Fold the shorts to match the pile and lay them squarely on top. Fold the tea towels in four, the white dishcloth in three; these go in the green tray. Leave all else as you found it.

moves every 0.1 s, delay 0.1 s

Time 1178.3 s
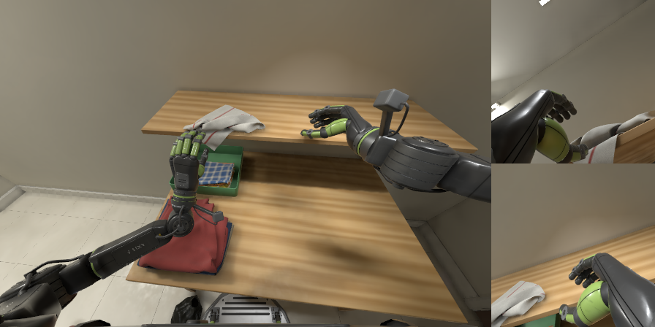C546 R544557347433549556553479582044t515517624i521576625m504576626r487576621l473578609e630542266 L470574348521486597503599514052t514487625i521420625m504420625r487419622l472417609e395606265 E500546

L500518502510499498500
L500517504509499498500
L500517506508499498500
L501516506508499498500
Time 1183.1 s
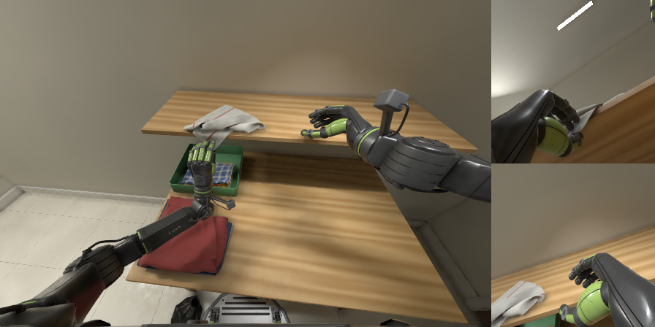C546 R544557347433549556553479582044t515517624i521576625m504576626r487576621l473578609e630542265 L473587362517463591507593537010t515467624i521440625m504446625r487449622l473444609e412612277 E500546

Lt500495500i500504500m500505500l500505500
Lt500495500i500504500m500505500l500504500
Lt500495500i500504500m500504500
Lt500495500i500504500
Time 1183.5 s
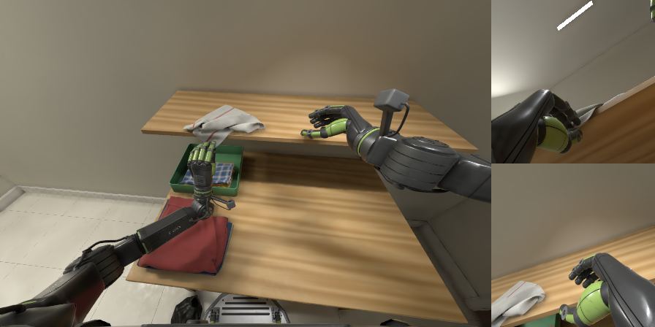C546 R544557347433549556553479582044t515517624i521576625m504576626r487576621l473578609e630542265 L473587362517463591507593537000t515462624i521444625m504451626r487453622l472450610e412612277 E500546

Lt500494500i500505500
Lt500493500i500505500
Lt500492499i500506499
Lt500491497i499505498m501504498
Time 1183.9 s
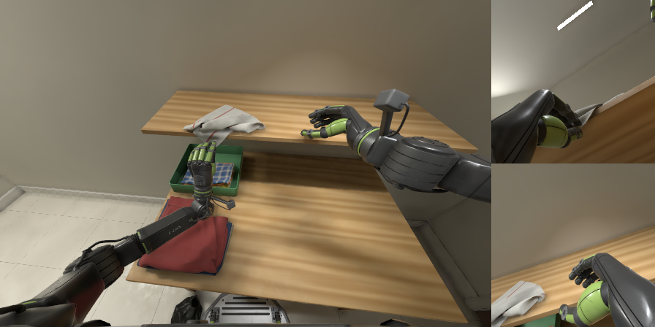C546 R544557347433549556553479582044t515517624i521576625m504576626r487576621l473578609e630542265 L473587362517463591507593537000t515461626i522447626m503451627r487453622l472451609e412612277 E500546

Lt501480493i498511496m501507497
Lt502468487i498518493m501509495
Lt503465485i498520492m501510495
Lm502509494
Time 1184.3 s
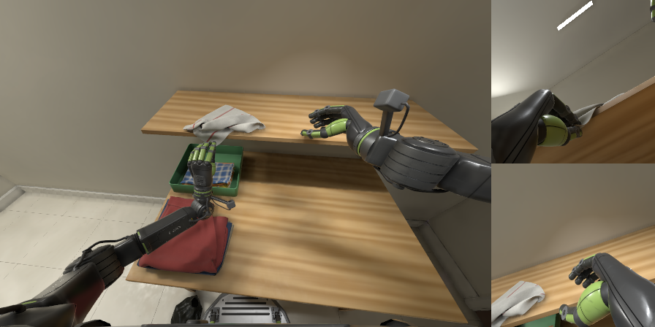C546 R544557347433549556553479582044t515517624i521576625m504576626r487576621l473578609e630542265 L473587362517463591507593537000t514459626i518447626m503452626r487453622l472451609e412612277 E500546

hold
hold
hold
hold
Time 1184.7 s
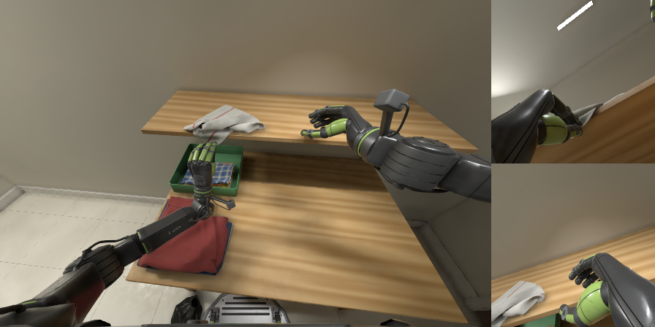C546 R544557347433549556553479582044t515517624i521576625m504576626r487576621l473578609e630542265 L473587362517463591507593537000t517458626i523448626m508451626r487453622l472451609e412612277 E500546

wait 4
L499499500
hold
hold
hold
L499496494498500500500
L498493488495500500500
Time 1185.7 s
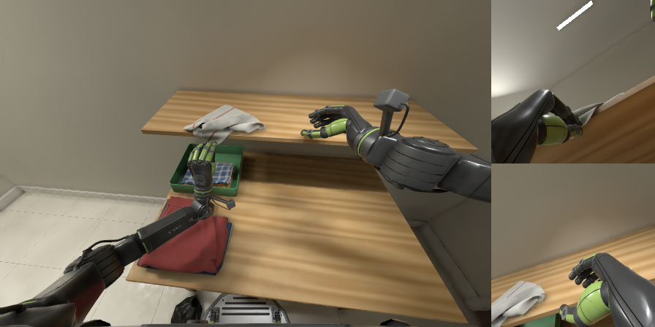C546 R544557347433549556553479582044t515517624i521576625m504576626r487576621l473578609e630542265 L473587362517463591507593536000t517458626i523448626m508451626r487453622l472451609e411612277 E500546

L497491487494500501500
L497491488494500501500
L498491491494500501500
L498490494494501502500
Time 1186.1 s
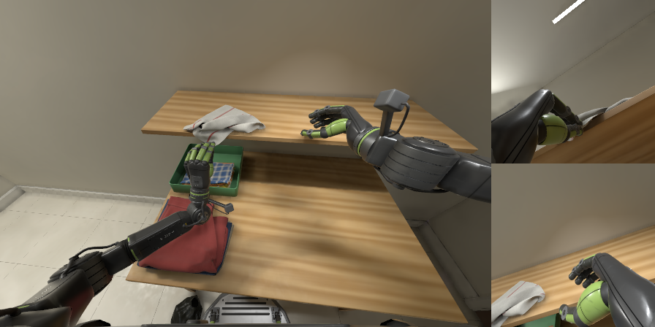C546 R544557347433549556553478582044t515517624i521576625m504576626r487576621l473578609e630542265 L473584357517472594506596527000t517458626i523448626m508451626r487453622l472451609e405611272 E500546

L498489495493501502500
L499487495493501501500
L499486496493501501500
L499486496492501502500
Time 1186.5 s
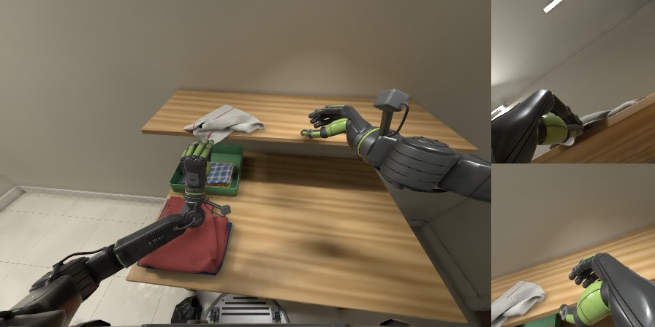C546 R544557347433549556553479582044t515517624i521576625m504576626r487576621l473578609e630542265 L472579356519483597504599517000t517458626i523448626m508451627r487453622l472451609e401609269 E500546

L499485496492501502500
L499484497492501502500
L499483497491501502500
L499482497491501501500
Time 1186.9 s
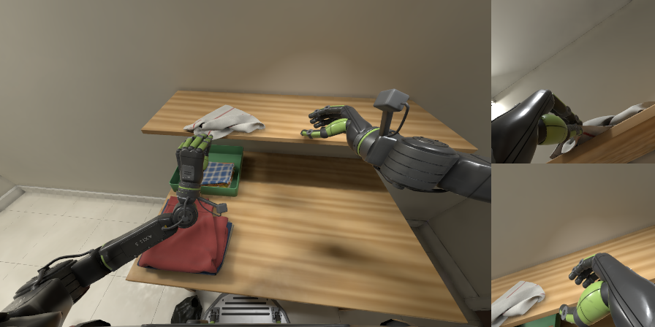C546 R544557347433549556553479582044t515517624i521576625m504576626r487576621l473578609e630542265 L472573355521496598501600504000t517458626i523448626m508451627r487453622l472451609e398607268 E500546

L499482498492502501500
L499482499492503502500
L499481499492503502500
L500481499492503502500
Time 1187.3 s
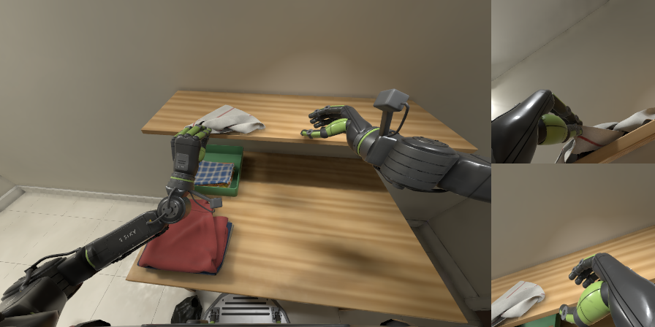C546 R544557347433549556553479582044t515517624i521576625m504576626r487576621l473578609e630542265 L472566355524510597498599490000t517458626i523448626m508451627r487453622l472451609e394603270 E500546

L500482500492503502500
L500482500492503502500
L500481500492502502500
L500482500492502502500
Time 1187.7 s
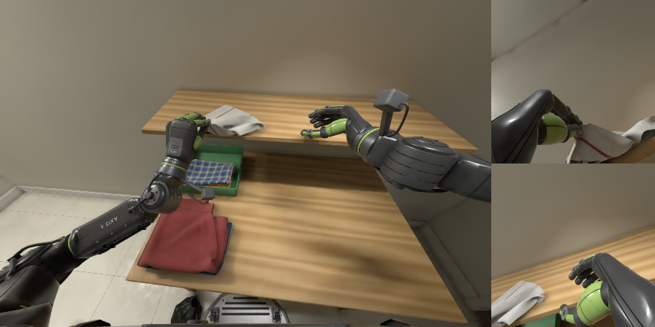C546 R544557347433549556553479582044t515517624i521576625m504576626r487576621l473578609e630542265 L472559355527523594494597478000t517458626i523448626m508451627r487453622l472451609e391595276 E500546

L500483500492503502500
L500483500493503502500e492474514
L500484501493502502500
L500485501493502501500
